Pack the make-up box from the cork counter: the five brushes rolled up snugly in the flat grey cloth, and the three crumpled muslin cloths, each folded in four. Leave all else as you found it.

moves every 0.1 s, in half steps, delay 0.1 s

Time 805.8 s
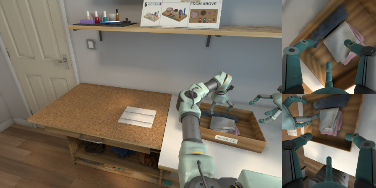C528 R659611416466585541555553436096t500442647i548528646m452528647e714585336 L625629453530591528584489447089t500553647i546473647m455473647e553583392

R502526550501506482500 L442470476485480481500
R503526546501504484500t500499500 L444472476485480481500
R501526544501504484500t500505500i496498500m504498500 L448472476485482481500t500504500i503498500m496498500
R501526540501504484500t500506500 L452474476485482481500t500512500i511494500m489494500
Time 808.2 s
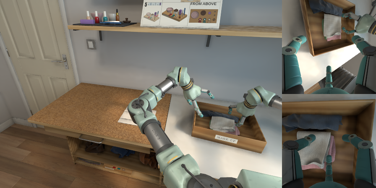C528 R657642446507590542566528430080t500452646i541524646m458524646e684591357 L591613436562578508577438514130t500573647i563463647m437463647e506590385

L502498496
hold
L504498496
hold
hold
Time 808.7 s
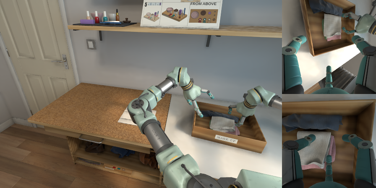C528 R656642446507590542566528430080t500452646i541524646m458524646e684591357 L591613435562578508577438514130t500573647i563463647m437463647e506590385

hold
R504506498
R504516498
R504524498
R504524498
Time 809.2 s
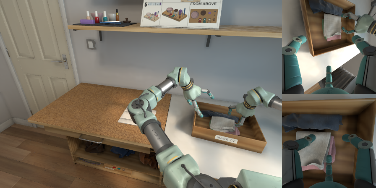C528 R657644446507590542566528430080t500452646i541524646m458524646e684592358 L591613435562578508577438514130t500573647i563463647m437463647e506590385

R504520498
R504518498
R502514498
R502512500
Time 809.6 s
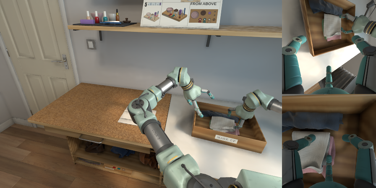C528 R657648447507590542566528430080t500452646i541524646m458524646e684594358 L591613436562578508577438514130t500573647i563463647m437463647e506590385

R502506500
R504502502
R504498502
R506498504
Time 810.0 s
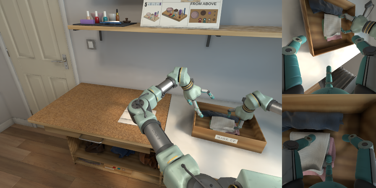C528 R658650447507590542566528430080t500452646i541524646m458524646e684596358 L591613436562578508577438514130t500573647i563463647m437463647e506590385

R508498505
R508498507
R509498509
R509498509
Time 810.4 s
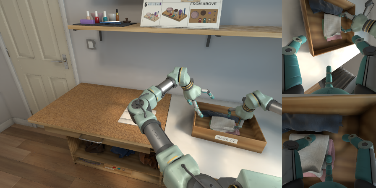C528 R659650449507590542566528430080t500452646i541524646m458524646e683596358 L591613436562578508577438514130t500573647i563463647m437463647e506590385

R508498505
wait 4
R502496496
hold
R504496496
hold
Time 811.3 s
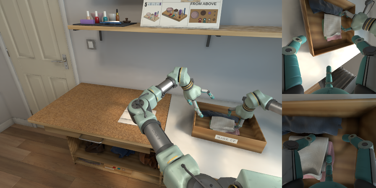C528 R660650450507590542566528430080t500452646i541524646m458524646e681596359 L591613436562578508577438514130t500573647i563463647m437463647e506590385

hold
hold
R500502496
R500506496
R500508496
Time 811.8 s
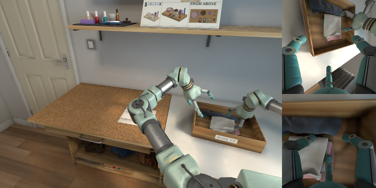C528 R660650450507590542566528430080t500452646i541524646m458524646e682597359 L591613436562578508577438514130t500573647i563463647m437463647e506590385

R500506498
R500502500
R502500500
R502498502
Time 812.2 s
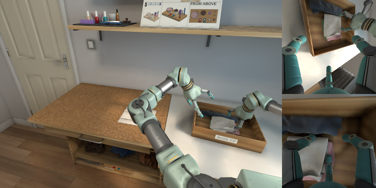C528 R660652451507590542566528430080t500452646i541524646m458524646e681597359 L591613436562578508577438514130t500573647i563463647m437463647e506590385

R504498502
R504496504
R506496504
R508496507
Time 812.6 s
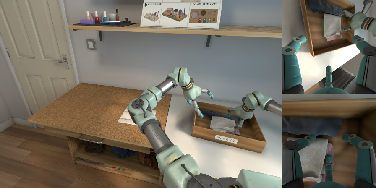C528 R660652452507590542566528430080t500452646i541524646m458524646e680598360 L591613436562578508577438514130t500573647i563463647m437463647e506590385

R510498507
hold
hold
hold
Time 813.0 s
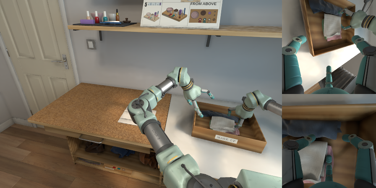C528 R662652453507590542566528430080t500452646i541524646m458524646e678598360 L591613436562578508577438514130t500573647i563463647m437463647e506590385

hold
R500498496
hold
R500500496
R500500496
R500500496
R500500498
R502498498
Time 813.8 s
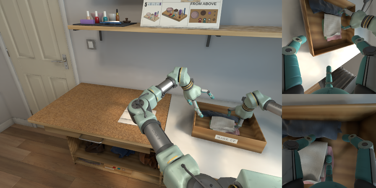C528 R661652454507590542566528430080t500452646i541524646m458524646e678598360 L591613436562578508577438514130t500573647i563463647m437463647e506590385

R502498500
R504498502
R504498502
R506498504
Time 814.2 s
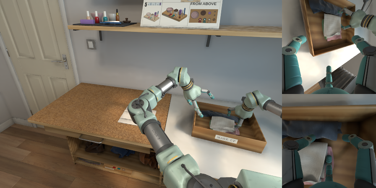C528 R662652454507590542566528430080t500452646i541524646m458524646e676599361 L591613435562578508577438514130t500573647i563463647m437463647e506590385

R508496505
R506498504
R504498500
hold
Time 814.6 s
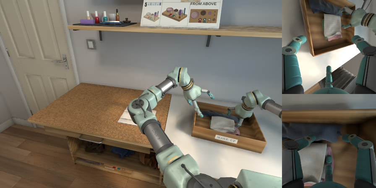C528 R662652456507590542566528430080t500452646i541524646m458524646e674599361 L591613436562578508577438514130t500573647i563463647m437463647e506590385

hold
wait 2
R502486496
R502478496
R500468494
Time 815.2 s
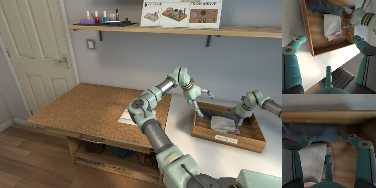C528 R663652456507590542566528430080t500452646i541524646m458524646e674598362 L591613436562578508577438514130t500573647i563463647m437463647e506590385

R501468492
R501466492
R503466492t500496500i504502500m496502500
R503464490500500504500t500490500i509505500m492505500
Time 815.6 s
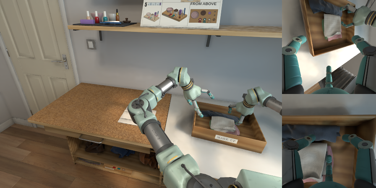C528 R663646456507590542566528430081t500451647i541524646m458524646e674595361 L591613435562578508577438514130t500573647i563463647m437463647e506590385

R505464486499500508500t500491500
R506462478499498510500m495503500
R506462470501498510500
R507462462501498512500
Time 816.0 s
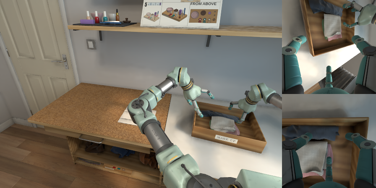C528 R663641455504591542565530430098t500442647i549528646m451529646e677592360 L591613436562578508577438514130t500573647i563463647m437463647e506590385

R507460456501498512500
R508460450499496512500
R508458444499496512500e558496472
R510458441499496512500e561496466
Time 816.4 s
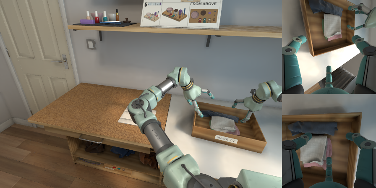C528 R664634447496590543564535431100t500442647i550529646m450529647e690589354 L591613435562578508577438514130t500573647i563463647m437463647e506590385

R510460441499498512500
R509472457
hold
hold
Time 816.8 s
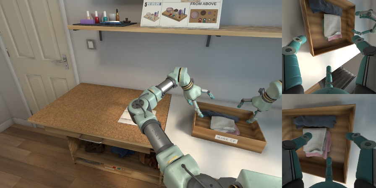C528 R665629439490590542562538432100t500442647i550529646m450529647e698588349 L591613435562578508577438514130t500573647i563463647m437463647e506590385

hold
hold
hold
R500496496
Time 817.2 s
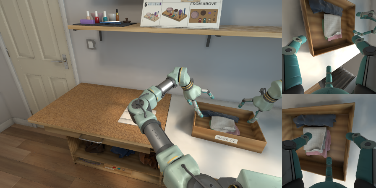C528 R666628438490590542562538432100t500442647i550529646m450529647e699587349 L591613436562578508577438514130t500573647i563463647m437463647e506590385

R494498502502500498500t500510500i492495500m507496500
R481504515504502494500t500514500i489494500m510494500
R472510524505502490500i489494500m510494500
R468514530505502488500t500504500i495497500m504497500
R468514528507502488500t500503500i497498500m504497500
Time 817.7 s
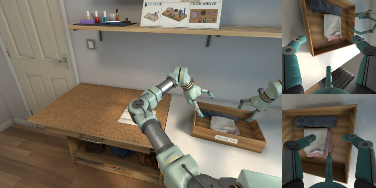C528 R662629441494590544563537432076t500455647i540523646m459524647e694587352 L591613435562578508577438514130t500573647i563463647m437463647e506590385

R470516526507504486500t500503500i496498500m504498500
R474516524507504486500t500502500i498499500m503499500
R476516524507504488500t500504499i495497499m505497499
R478518522507502488500t500499500i501500500m500499500
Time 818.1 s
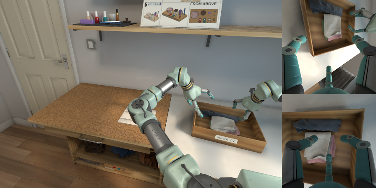C528 R658632446501589546564535432070t500457647i537521646m463522647e688588355 L591613436562578508577438514130t500573647i563463647m437463647e506590385

R480518521507502488500t500499500m499500500
R483520517505502490500t500504501i497498501m504498501
R487522517t500505500m504498500
R487526515t500505500m504498500
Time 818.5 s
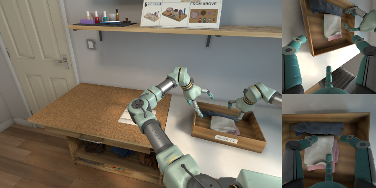C528 R654636451508586550566533432064t500460647i535520647m465520647e681590359 L591613436562578508577438514130t500573647i563463647m437463647e506590385

R489526515i498499499m503499499
R491526513t500506499i493496498m507496498
R495526512t500502500i497498500m502499500
R497524508t500506499i492496499m507496499
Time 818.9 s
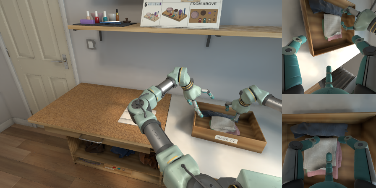C528 R652641454508586550566533432055t500464646i531518646m470518646e678593360 L591613436562578508577438514130t500573647i563463647m437463647e506590385

R502522504t500498500i502501501m498501501
R502520502
R502520502
R502516502
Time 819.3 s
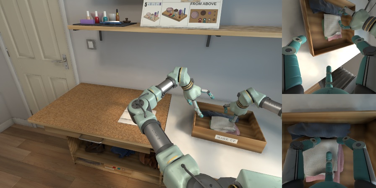C528 R652645455508586550566533432051t500465646i529516646m471517646e676596361 L591613436562578508577438514130t500573647i563463647m437463647e506590385

R504512502i501501500
R504506502
R504502502
R504498502
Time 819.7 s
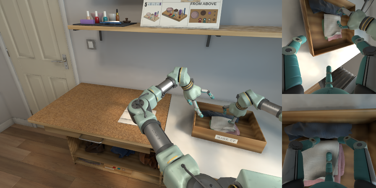C528 R652648457508586550566533432055t500464646i531518647m470518646e674598361 L591613436562578508577438514130t500573647i563463647m437463647e506590385

R504498502
R504498504
R506498504
R506498504
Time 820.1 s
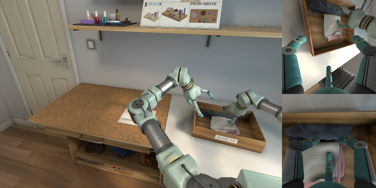C528 R653649458508586550566533432055t500464646i531518647m470518646e672598362 L591613435562578508577438514130t500573647i563463647m437463647e506590385

R506498504500500498500
R506498506
R506498506
R506498504
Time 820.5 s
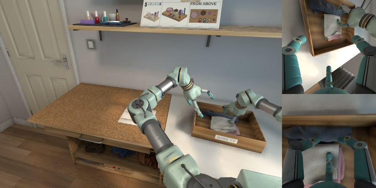C528 R653649459509586550566532432055t500464646i531518647m470518646e670598362 L591613436562578508577438514130t500573647i563463647m437463647e506590385

hold
hold
hold
hold
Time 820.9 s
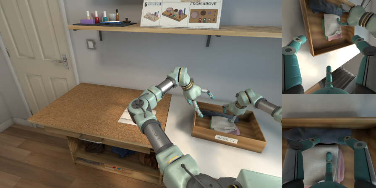C528 R654649461509586550566532432055t500464646i531518647m470518646e668598363 L591613436562578508577438514130t500573647i563463647m437463647e506590385

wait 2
R502500496
R502502496
R500506496
R500504494
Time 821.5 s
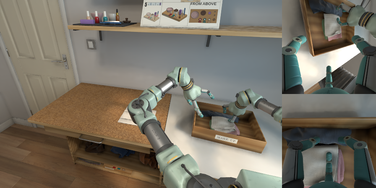C528 R654649461509586550566532432055t500464646i531518647m470518646e668599363 L591613436562578508577438514130t500573647i563463647m437463647e506590385

R500502494
R502500496
R504498500
R504498502
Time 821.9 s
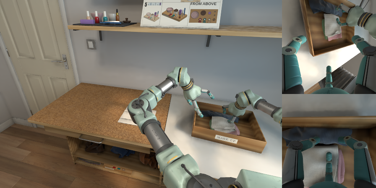C528 R654650461509586550566532432055t500464646i531518647m470518646e667599363 L591613435562578508577438514130t500573647i563463647m437463647e506590385

R504498504
R504498504
R506496506
R506496506
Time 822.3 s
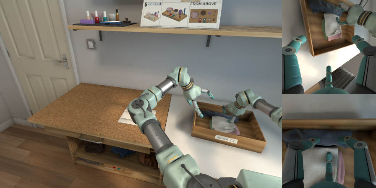C528 R655651463509586549566532432055t500464646i531518647m470518646e665600364 L591613436562578508577438514130t500573647i563463647m437463647e506590385

hold
hold
hold
hold
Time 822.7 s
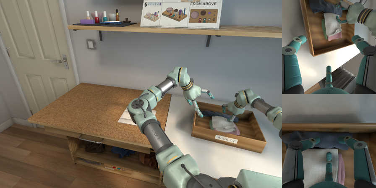C528 R655650464509586550566532432055t500464646i531518647m470518646e659600364 L591613436562578508577438514130t500573647i563463647m437463647e506590385

hold
R501486492
R501476492
R501464490
R501462488
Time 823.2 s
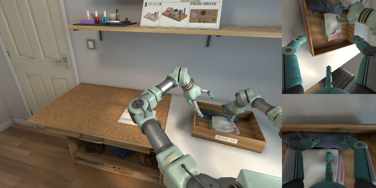C528 R655649465509586550566532432055t500464646i531518647m470518646e659599364 L591613436562578508577438514130t500573647i563463647m437463647e506590385

R501462488
R501462486500500502500t500495500i504502500m495503500
R501458480500498506500t500487500i511507500m488507500
R504456472499498512500t500486500i512507500m488507500
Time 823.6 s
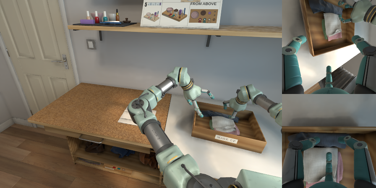C528 R655642464508586550566532432060t500461646i533519647m467519646e661594364 L591613436562578508577438514130t500573647i563463647m437463647e506590385

R507452458499496516500
R508450446499496518500 L502496496
R507448434499496516500m498501500
R507448428499496516500
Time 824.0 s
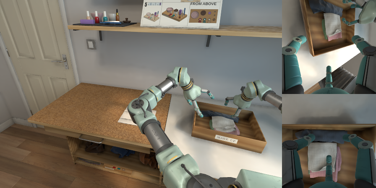C528 R656635459501587549565537433083t500450646i543525647m457525646e673591361 L591613436562578508577438514130t500573647i563463647m437463647e506590385

R505450426497496518500
R508454424497494518500
R507456428497494518500
R509460432499496516500t500496500i504502500m496502500
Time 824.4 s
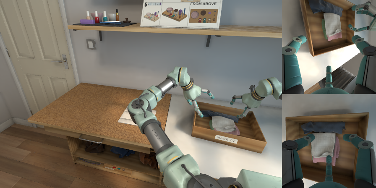C528 R656627447491587548562543434085t500449646i543525647m457525646e690587354 L591613435562578508577438514130t500573647i563463647m437463647e506590385

R509466438499496516500t500488500i511506500m489506500e550502472
R510468445499496514500t500484500i518510500m483510500e544508473
R510470447499496512500t500484501i516509500m484509500
R510472449499496512500t500490500
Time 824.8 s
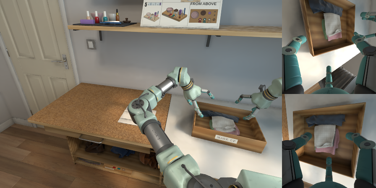C528 R658620435481586547559548436114t500436646i557533647m443532647e703587346 L591613435562578508577438514130t500573647i563463647m437463647e506590385

R508472448499498512500t500494500
R508472448499498512500
R510472451499498510500
R510474451499496510500
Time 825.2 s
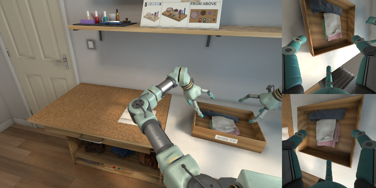C528 R659615426475585547557552437130t500427647i563536647m437536647e710587340 L591613435562578508577438514130t500573647i563463647m437463647e506590385

R510476453499496510500
R510478453501496512500
R509480455501498512500
R511482455501498512500
